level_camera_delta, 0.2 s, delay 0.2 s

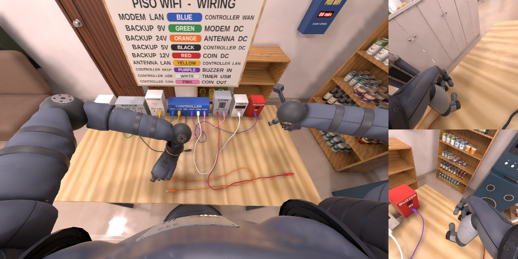R 375 465 369, -7 94 34, 98 0 21, 12, tips 17 28 106, 18 66 108, 7 43 74, -10 40 66, -22 39 60. L -142 554 177, -19 98 9, 45 1 89, 8, tips 17 -30 106, 18 -62 106, 6 -43 73, -10 -40 65, -21 -39 59. Base. Head -6 54. Camera 622, 0 81 58, 100 0 0

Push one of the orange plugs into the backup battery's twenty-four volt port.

R500500500500500500501t499500500i500501499m500500500r500500500l500500500 L567522481499474496504t500502501i499496501m500500501r500500501l500500501 B500500500 E499500
